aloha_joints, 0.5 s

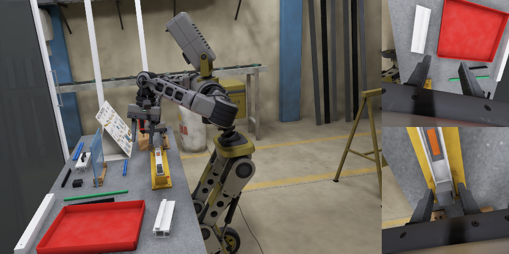R joints 87 57 -109 130 -106 75 -14, 314 -198 820, 0 0 -100, 100 -1 0, 43. L joints 129 84 -104 117 92 -105 -68, 364 402 1062, 21 14 -97, 97 -19 18, 50. Torso joints 375. Base. Camera 312 1485 1436, -11 -95 -31, -99 14 -8
[2.259, 1.463, -1.807, 2.051, 1.607, -1.832, -1.190, 0.45, 1.511, 0.989, -1.910, 2.272, -1.858, 1.301, -0.237, 0.39, 0.375, 0.000, 0.000, 0.000]

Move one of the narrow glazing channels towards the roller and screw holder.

[2.257, 1.464, -1.809, 2.053, 1.605, -1.829, -1.189, 0.45, 1.593, 1.017, -1.887, 2.307, -1.768, 1.345, -0.253, 0.39, 0.376, 0.000, 0.000, 0.000]
